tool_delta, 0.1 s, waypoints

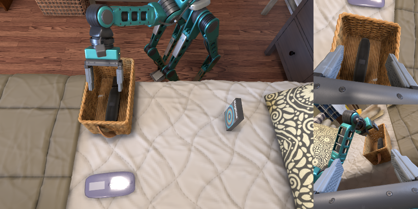R -242 401 746, 25 28 -93, -91 38 -14, 94. L -150 557 346, -2 80 -60, -100 0 2, 83. Camera 1443, 2 89 45, 100 -3 0

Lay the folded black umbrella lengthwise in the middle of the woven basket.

R500500499 L511492476501507501500
